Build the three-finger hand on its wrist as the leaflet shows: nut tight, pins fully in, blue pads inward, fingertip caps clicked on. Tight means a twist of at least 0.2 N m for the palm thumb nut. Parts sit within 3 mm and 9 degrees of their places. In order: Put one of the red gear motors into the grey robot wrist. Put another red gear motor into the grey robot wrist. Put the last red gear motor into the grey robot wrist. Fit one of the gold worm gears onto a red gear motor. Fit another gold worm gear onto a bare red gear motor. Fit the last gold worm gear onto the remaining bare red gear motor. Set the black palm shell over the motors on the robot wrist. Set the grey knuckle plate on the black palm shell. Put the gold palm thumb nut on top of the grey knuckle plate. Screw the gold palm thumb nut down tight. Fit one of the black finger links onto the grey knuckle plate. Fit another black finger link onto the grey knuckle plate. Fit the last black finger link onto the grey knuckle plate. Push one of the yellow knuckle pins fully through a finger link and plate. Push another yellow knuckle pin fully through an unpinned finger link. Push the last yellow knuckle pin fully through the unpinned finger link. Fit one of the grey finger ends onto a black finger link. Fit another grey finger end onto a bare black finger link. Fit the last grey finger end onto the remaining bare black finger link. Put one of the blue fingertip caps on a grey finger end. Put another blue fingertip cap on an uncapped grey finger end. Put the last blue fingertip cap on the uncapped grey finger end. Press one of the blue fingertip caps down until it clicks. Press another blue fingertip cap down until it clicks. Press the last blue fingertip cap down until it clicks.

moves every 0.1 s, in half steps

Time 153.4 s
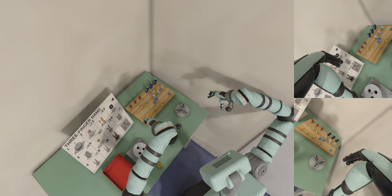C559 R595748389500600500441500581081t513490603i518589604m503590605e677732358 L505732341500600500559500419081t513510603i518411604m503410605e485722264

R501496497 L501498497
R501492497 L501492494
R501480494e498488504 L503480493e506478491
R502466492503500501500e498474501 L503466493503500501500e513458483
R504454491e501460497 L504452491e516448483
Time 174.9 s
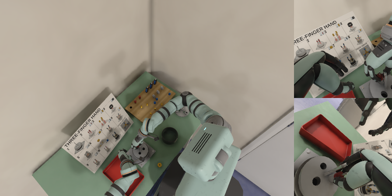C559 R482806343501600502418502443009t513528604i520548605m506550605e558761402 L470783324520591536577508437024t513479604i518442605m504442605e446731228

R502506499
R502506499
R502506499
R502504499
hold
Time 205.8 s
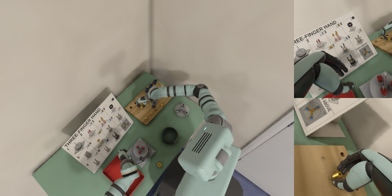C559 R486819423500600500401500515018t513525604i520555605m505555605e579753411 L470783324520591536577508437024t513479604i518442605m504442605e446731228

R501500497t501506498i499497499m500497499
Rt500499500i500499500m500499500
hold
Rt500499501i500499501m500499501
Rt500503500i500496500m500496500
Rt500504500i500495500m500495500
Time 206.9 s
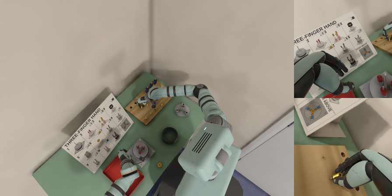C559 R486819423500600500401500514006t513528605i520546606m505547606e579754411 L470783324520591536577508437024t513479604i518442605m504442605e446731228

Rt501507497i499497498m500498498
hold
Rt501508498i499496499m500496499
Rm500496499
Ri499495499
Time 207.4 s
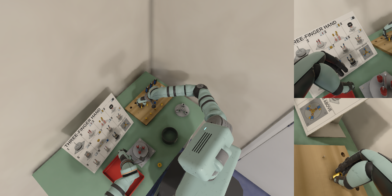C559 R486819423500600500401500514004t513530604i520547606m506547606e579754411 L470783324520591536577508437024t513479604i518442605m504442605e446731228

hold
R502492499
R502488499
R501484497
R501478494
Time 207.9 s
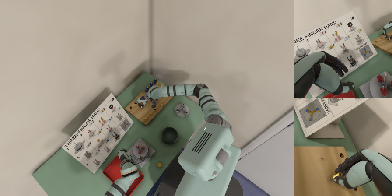C559 R486817423500600500401500514004t513530604i520546606m506547606e579753411 L470783324520591536577508437024t513479604i518442605m504442605e446731228

R501470483500498500500
R500464469500492500500
R499460449500484500500
R497460431499476498500
R497462419499470498500
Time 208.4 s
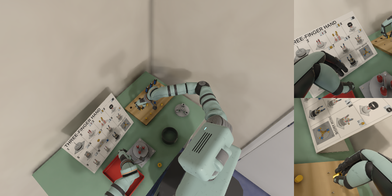C559 R485808410500600500400500500004t513530604i520546606m506547606e580749412 L470783324520591536577508437024t513479604i518442605m504442605e446731228

R497462415500466500500 L501498497
R497466415500464500500
R498470417499466498500
R498472417499466498500
R497474419497464499500
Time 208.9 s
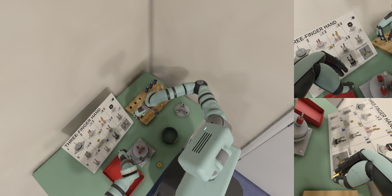C559 R484800388500600501405501467004t513530604i520546606m506547606e577746413 L470783324520591536577508437024t513479604i518442605m504442605e446731228

R497474419497464499500
R496474418499466498500
R498476417500466500500
R498478414500466500500
R496480411499466498500
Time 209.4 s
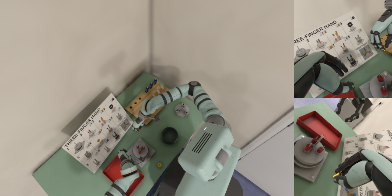C559 R483794365501600501421501438004t513530604i520546606m506547606e567746411 L470783324520591536577508437024t513479604i518442605m504442605e446731228

R497480408499466498500
R498486414498470501500
R499494423498478501500
R500506443499488498500
R499514465
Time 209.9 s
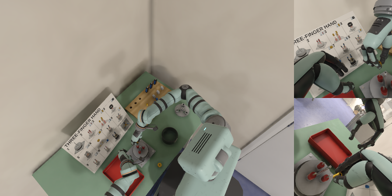C559 R482793345502600501436501423004t513530604i520546606m506547606e555749406 L470783324520591536577508437024t513479604i518442605m504442605e446731228

R502516485
R502514496
R503508501
R502502499
R502500499
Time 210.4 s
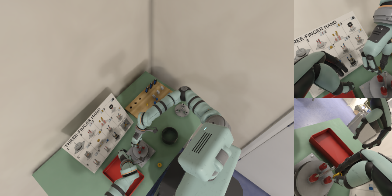C559 R482797344502600500436501423004t513530604i520546606m506547606e554751405 L470783324520591536577508437024t513479604i518442605m504442605e446731228

hold
hold
hold
R500500500494500494500
R498502501490500487500
R498502501490500487500t502507498m499496498
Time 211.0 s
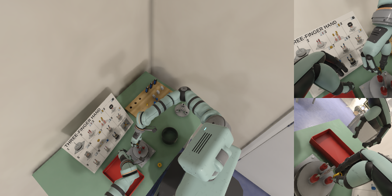C559 R482797344506600496436501423004t513530604i520546606m506547606e553751405 L470783324520591536577508437024t513479604i518442605m504442605e446731228

R498504501495500492500
R500504500498500497500
R503502501
R504502500500500500500
R502502499
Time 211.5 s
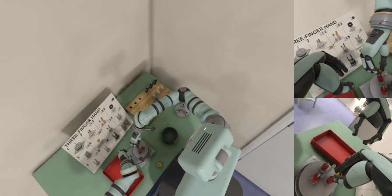C559 R482799344510599493436502423004t514530605i520546606m505546605e553752404 L470783324520591536577508437024t513479604i518442605m504442605e446731228

hold
R502500499
hold
hold
hold
R502500499
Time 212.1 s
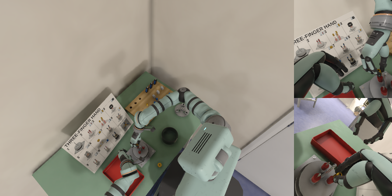C559 R482800344510599493436502423004t514530605i520546606m505546605e553753404 L470783324520591536577508437024t513479604i518442605m504442605e446731228

R502506499
R502508499
R502508499
R502508499t500507498i499495498m500497499
R503506501
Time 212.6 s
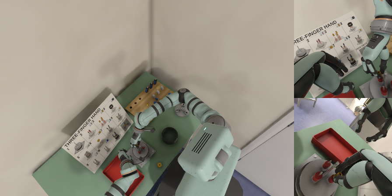C559 R482802344510599493436502423003t514530605i520546606m505546605e553754403 L470783324520591536577508437024t513479604i518442605m504442605e446731228

hold
R502500499t500505499i499497499m500498499
Rt500502500i500499500m500499500
Rt501500500i500501500m500501500
Rt500499500i500501500
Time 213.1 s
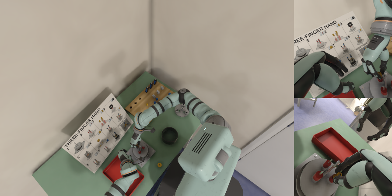C559 R482803344510599493436502423005t513529605i521547606m505547606e553755403 L470783324520591536577508437024t513479604i518442605m504442605e446731228

Rt500498500i500502500m500502500
Rt500498500i500503500m500503500
Rt500495500i499507500m500507500
Rt500495500i499508500m500507500
Rt500497500
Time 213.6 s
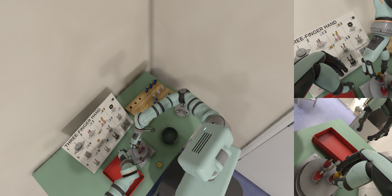C559 R482803344510599493436502423017t513524605i520553606m505553606e553755403 L470783324520591536577508437024t513479604i518442605m504442605e446731228

hold
Ri500500499
hold
hold
Rt499500499
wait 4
R502492499
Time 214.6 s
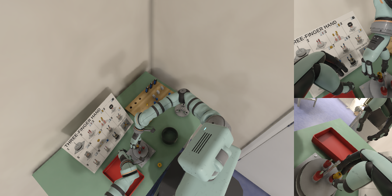C559 R482803344510599493436502423020t512523604i520555605m505556606e553755403 L470783324520591536577508437024t513479604i518442605m504442605e446731228

R502484499
R502476499
R504470502
R506470517500502500500
R508474535500508500500t500498500i500502500m500502499
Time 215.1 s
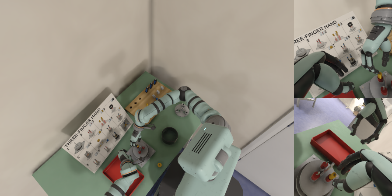C559 R482797347510599493435502424020t512523604i520555605m505556606e554751405 L470783324520591536577508437024t513479604i518442605m504442605e446731228

R513484558501516502500
R517492577501524502500m500501500
R519498587502530503500
R518504590504532502500
R517506588504534502500
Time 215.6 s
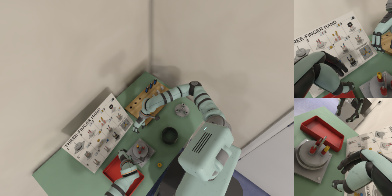C559 R486796369506600493417501444023t512521604i520557605m505557605e568747411 L470783324520591536577508437024t513479604i518442605m504442605e446731228

R516508587504534502500
R516508582504534502500
R517510581504534502500
R517512581506534501500
R515512580507534503500
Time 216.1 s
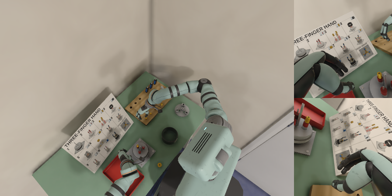C559 R490800393502600495403501474023t512521604i520557605m505557605e582744414 L470783324520591536577508437024t513479604i518442605m504442605e446731228

R516514582507534503500
R517516584506534501500
R516520587504534500500
R516522587504532500500
R515524580506528501500
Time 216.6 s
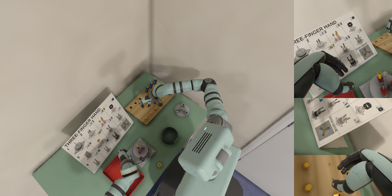C559 R495806418500600498400500506023t512521604i520557605m505557605e588743414 L470783324520591536577508437024t513479604i518442605m504442605e446731228

R513526570506524501500
R511526548503514501500
R506526529
R503520512
R501514502
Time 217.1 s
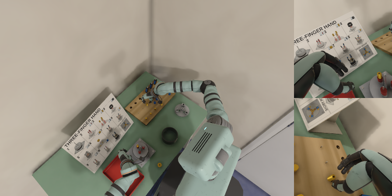C559 R496813428500600500401500514023t512521604i520557605m505557605e588747413 L470783324520591536577508437024t513479604i518442605m504442605e446731228

R501508497
hold
R501498497
hold
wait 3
R501502497
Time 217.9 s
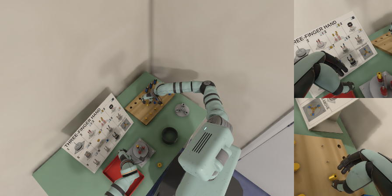C559 R496815428500600500401500514023t512521604i520557605m505557605e588748413 L470783324520591536577508437024t513479604i518442605m504442605e446731228

R501508497
R501510497
R501510497t500502500i500498500m500498500
R501510497t501502500i500499500
R501508497t501506499i500498500m500497499
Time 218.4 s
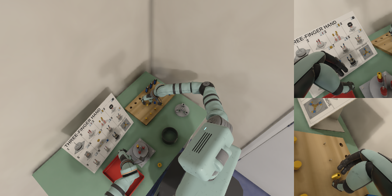C559 R496818428500600500401500514021t512522604i520556605m505556605e587750412 L470783324520591536577508437024t513479604i518442605m504442605e446731228

R502502499t501500500i500501500m500499500
R502498499t500503500i500499500m500498500
Rt500499500m500500501
R501498497t500501500m500499500
Rt500500501m500498500
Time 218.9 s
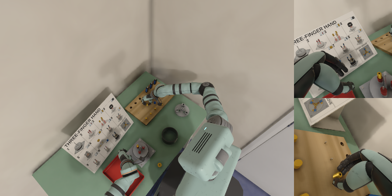C559 R496819428500600500401500514017t513525604i520555605m505554605e587750412 L470783324520591536577508437024t513479604i518442605m504442605e446731228

Rt500503501i500496501m500494500
Ri500496500
Rt500505500i500495500m500494500
Rt499506500i500494500m500494500
Rt499506500i500495500m500494500
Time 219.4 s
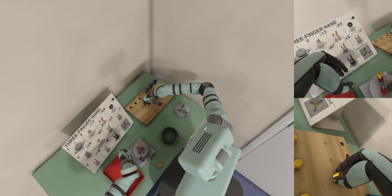C559 R496819428500600500401500514006t513529605i520549606m505546606e587750412 L470783324520591536577508437024t513479604i518442605m504442605e446731228

Rt500500499i500494499m500499499
Rt500505498i500498499m500497498
Rt501510496i499497498m500496497
Rt501509497i499499499m500497498
Rt500507499
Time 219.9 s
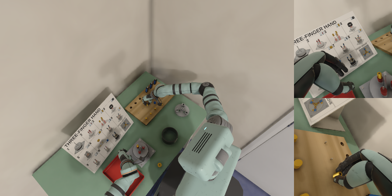C559 R496819428500600500401500514004t513530604i520548605m506546605e587750412 L470783324520591536577508437024t513479604i518442605m504442605e446731228

Rt500506499m499497499
hold
hold
R502492499
R502488499
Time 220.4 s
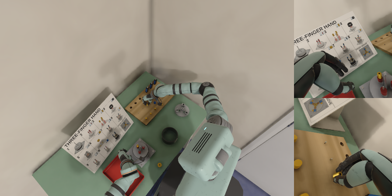C559 R496819428500600500401500514004t513530605i520548605m505546606e587750412 L470783324520591536577508437024t513479604i518442605m504442605e446731228

R501484497
R501478494
R499470484
R497462469
R495454451500498500500
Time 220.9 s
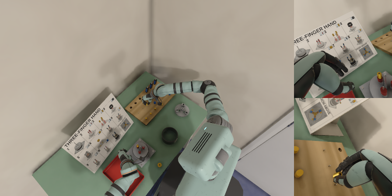C559 R496811423500600500401500514004t513530605i520548605m505546606e589747413 L470783324520591536577508437024t513479604i518442605m504442605e446731228

R494450433500496500500t500507498i499496499m500496498
R493450420500494500500
R492452411500492500500t500508497
R491454406500492500500
R491456406499492498500
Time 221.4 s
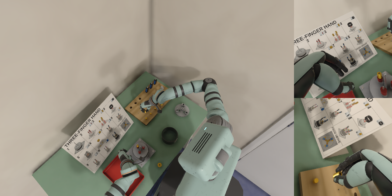C559 R493799400499600501400499508004t513531604i520548606m505545606e588743414 L470783324520591536577508437024t513479604i518442605m504442605e446731228

R491460406499492498500
R490460405500492500500
R490462405500492500500
R489466403499492498500
R489468403499492498500
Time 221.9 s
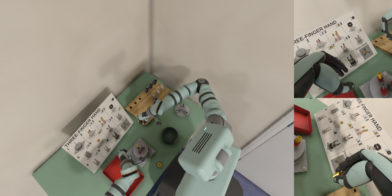C559 R490789374500600501400500501003t513531604i520548606m505545605e578744414 L470783324520591536577508437024t513479604i518442605m504442605e446731228

R491472402498492501500
R491476402498492501500
R491480402500492500500
R490488400500492500500
R491500402499494498500
